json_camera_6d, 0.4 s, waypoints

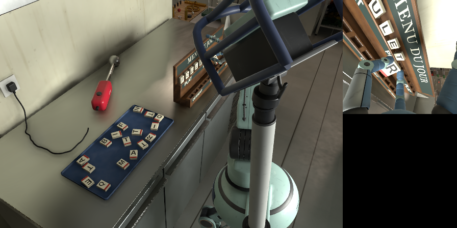R 234 -322 1542, -71 7 70, 16 -95 27, 92, tips 0 -24 146, 98 57 126, -21 13 147. Base. Camera 971, -1 -75 -66
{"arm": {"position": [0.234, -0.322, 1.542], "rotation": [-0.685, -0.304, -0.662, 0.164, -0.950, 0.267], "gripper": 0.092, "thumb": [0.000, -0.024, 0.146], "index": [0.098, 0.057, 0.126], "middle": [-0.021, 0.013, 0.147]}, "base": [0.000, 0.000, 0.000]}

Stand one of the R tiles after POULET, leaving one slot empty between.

{"arm": {"position": [0.256, -0.392, 1.617], "rotation": [-0.473, -0.382, -0.794, 0.429, -0.887, 0.171], "gripper": 0.078, "thumb": [0.000, -0.018, 0.144], "index": [0.097, 0.056, 0.126], "middle": [-0.015, 0.004, 0.144]}, "base": [0.000, 0.000, 0.000]}
